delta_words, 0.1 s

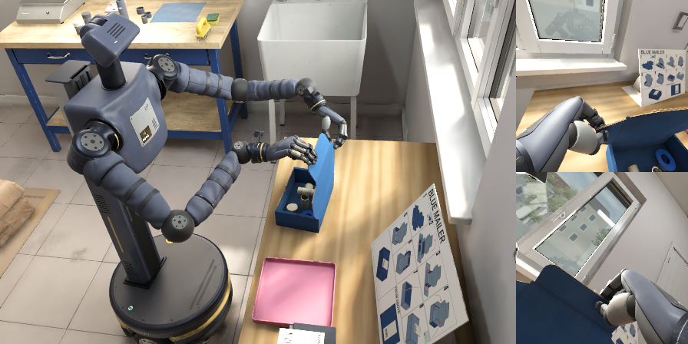R 85 935 1126, 83 51 -22, 50 -86 -11, 0, tips 15 44 122, 17 56 125, 4 56 124, -13 56 122, -29 59 109. L 168 1014 1284, -13 74 -65, -98 1 20, 0, tips 15 -43 122, 18 -54 124, 4 -56 125, -13 -55 121, -27 -54 109. Base. Camera 1961, -6 65 75, 100 9 0

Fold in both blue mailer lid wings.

R left 3 down 21 near 2 tipnear 1 tipright 9t504525487i502481491m500493496r501495498l501497500 L right 2 down 1 tipaway 0t504474487i502515493m501510495r501503499l500500500 B500500500
